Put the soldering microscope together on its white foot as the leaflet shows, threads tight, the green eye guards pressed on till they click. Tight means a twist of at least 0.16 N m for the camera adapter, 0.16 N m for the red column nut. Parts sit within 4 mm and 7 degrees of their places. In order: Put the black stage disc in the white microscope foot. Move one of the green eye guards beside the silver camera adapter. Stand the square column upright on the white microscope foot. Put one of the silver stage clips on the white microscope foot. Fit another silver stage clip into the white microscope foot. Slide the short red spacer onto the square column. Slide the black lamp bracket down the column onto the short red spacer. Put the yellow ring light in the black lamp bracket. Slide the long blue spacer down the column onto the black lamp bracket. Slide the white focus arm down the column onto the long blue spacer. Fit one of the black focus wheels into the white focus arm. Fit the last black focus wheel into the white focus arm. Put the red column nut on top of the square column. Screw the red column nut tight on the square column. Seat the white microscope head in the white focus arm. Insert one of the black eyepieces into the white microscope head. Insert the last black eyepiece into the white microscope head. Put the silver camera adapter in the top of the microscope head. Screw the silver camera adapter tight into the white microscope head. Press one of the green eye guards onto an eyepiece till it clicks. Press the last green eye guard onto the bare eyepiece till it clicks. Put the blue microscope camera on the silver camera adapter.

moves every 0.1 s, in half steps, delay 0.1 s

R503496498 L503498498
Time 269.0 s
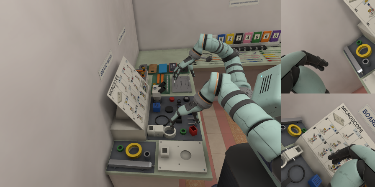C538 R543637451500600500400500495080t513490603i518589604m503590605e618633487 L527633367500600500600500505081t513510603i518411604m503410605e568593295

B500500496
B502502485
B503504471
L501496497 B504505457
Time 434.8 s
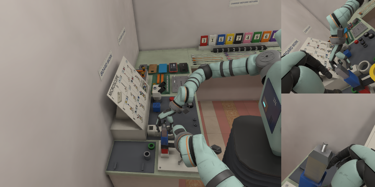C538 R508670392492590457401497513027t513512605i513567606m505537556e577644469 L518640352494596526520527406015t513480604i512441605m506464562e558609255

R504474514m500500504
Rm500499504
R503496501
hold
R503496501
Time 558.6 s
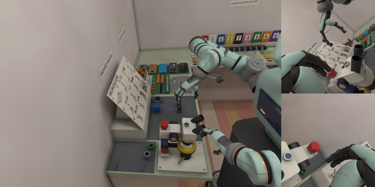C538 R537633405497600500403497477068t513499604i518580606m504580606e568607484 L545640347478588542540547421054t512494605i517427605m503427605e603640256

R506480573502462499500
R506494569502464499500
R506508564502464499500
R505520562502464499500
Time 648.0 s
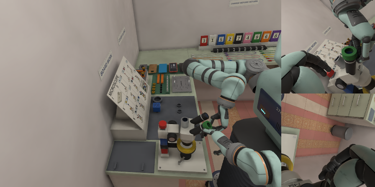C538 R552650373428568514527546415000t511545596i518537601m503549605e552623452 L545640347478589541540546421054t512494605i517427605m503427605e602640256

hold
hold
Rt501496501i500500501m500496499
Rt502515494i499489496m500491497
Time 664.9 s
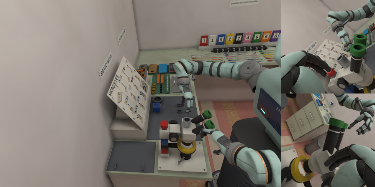C538 R535657411481596479517482403048t512509605i518570606m504570605e574651495 L545640347478589541540546421054t512494605i517427605m503427605e603639256

R461530512477520481500
R459530510479520480500
R461530509480520482500
R469526502482516485500
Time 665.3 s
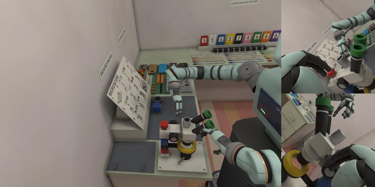C538 R525665413492593463496463407048t512509605i518570606m504570605e577662494 L545640347478589541540546421054t512494605i517427605m503427605e603639256

R477522493487512489500
R486516480492508495500
R495512473
R500504477500500500500
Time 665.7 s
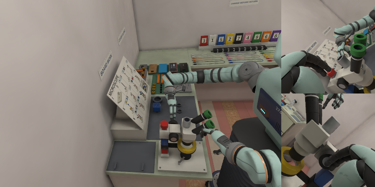C538 R521669410495590458489457410048t512509605i518570606m504570605e577667490 L545640347478589541540546421054t512494605i517427605m503427605e603639256

R501498486
R501498490
R502498492
R501496495
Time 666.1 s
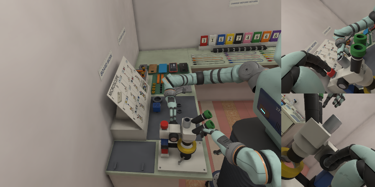C538 R521670407495590458489457410048t512509605i518570606m504569605e576667489 L545640347478589541540546421054t512494605i517427605m503427605e603639256

R501496495
R501498495
R501498495
R501498495m499503501
Rm499504501
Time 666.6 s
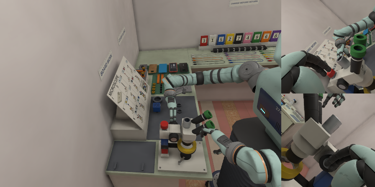C538 R521669406495590457489457410047t513509605i518570606m503567605e575667488 L545640347478589541540546421054t512494605i517427605m503427605e603640256

Rm499505501
Rm499506500
hold
Rm500507500
R503498501
R504498507m500507500
R505496513m500507500
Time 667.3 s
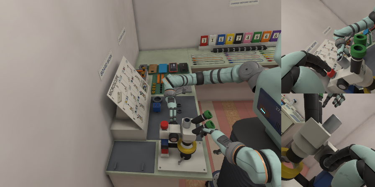C538 R521670407495590457489457410048t513509605i518570606m503570605e576668489 L545640347478589541540546421054t512494605i517427605m503427605e603640256

R505496520
R507498531m500500501
R506498538m500496500
R505496527
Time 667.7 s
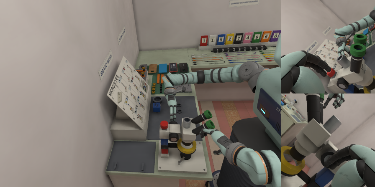C538 R521670412495590458489457410050t513509605i518570606m503574606e578667491 L545640347478589541540546421054t512494605i517427605m503427605e603639256

hold
hold
Rm500499500
hold
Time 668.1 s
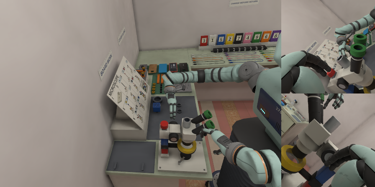C538 R522670414495590458489457410049t512509605i518570606m503570605e579667493 L545640347478589541540546421054t512494605i517427605m503427605e603640256

hold
R495508526504500500500t500494500i500506500m500506500
R487520552511500498500t500493500i500507500m500507500
R481528570513500499500
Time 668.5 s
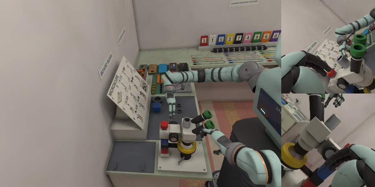C538 R520672420495592461488461409057t512505605i518574606m503574605e580666495 L545640347478589541540546421054t512494605i517427605m503427605e603640256

R477534579516500500500m500503500
R474536585518500499500
R474536585520500498500
R476534584520500498500
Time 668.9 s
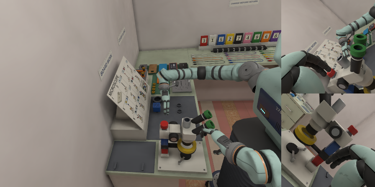C538 R514681438497596473488473405062t512502605i518577606m503577605e582662498 L545640347478589541540546421054t512494605i517427605m503427605e603640256

R476534584520500498500
R476536584520500498500
R476536584518502499500
R474536585518502499500
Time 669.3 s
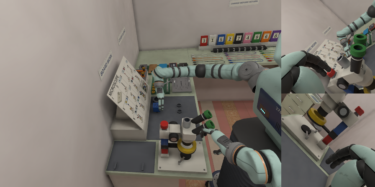C538 R509689458498599486488485402062t512502605i518577606m503577605e580659498 L545640347478589541540546421054t512494605i517427605m503427605e603639256

R476536584520500498500
R478536576518500499500
R481536565516500500500
R489534539512500500500
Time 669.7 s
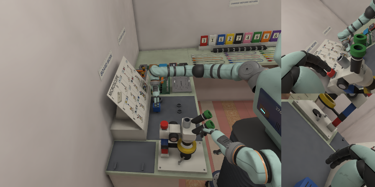C538 R503698475500600497488497401062t512502605i518577606m503577605e575657494 L545640347478589541540546421054t512494605i517427605m503427605e603639256

R497534514
R500520500
hold
hold
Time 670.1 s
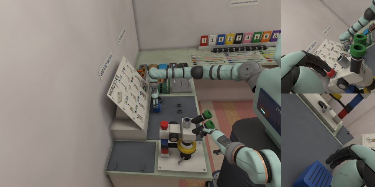C538 R503703477500600500488500401062t512502605i518577606m503577605e574659493 L545640347478589541540546421054t512494605i517427605m503427605e603639256

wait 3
R503496498
hold
R503496498
hold
R502496499
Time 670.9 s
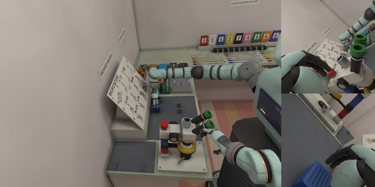C538 R503703477500600500488500401062t512502605i518577606m503577605e575659493 L545640347478589541540546421054t512494605i517427605m503427605e603639256

hold
R502502499t500505500i500497500m500495500
R503514498
R503520498i500497500m500495500
R503518501t500504500i500497500m500495500
R503510501t500504500i500497500m500495500
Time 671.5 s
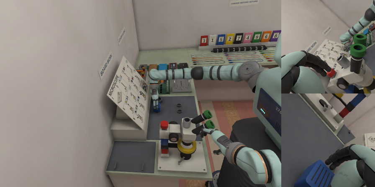C538 R503707477500600500488500401054t513506605i518574606m503572605e574660492 L545640347478589541540546421054t512494605i517427605m503427605e603639256

R502502499t500504500i500497500m500495500
Rt500504500i500497500m500495500
Rt500499500i500496500m500501500
Rm500501500
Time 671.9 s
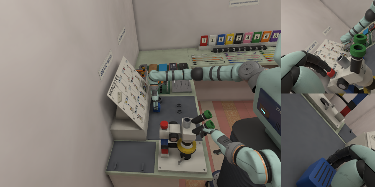C538 R502708477500600500488500401048t513508605i517569606m503569606e574661491 L545640347478589541540546421054t512494605i517427605m503427605e603639256

Ri500496500
Rt500504500i500498500m500498500
R503480498t501511499i500494499m500496499
R503452498t501519498i500490499m500493499
R508426486t501520497i500488498
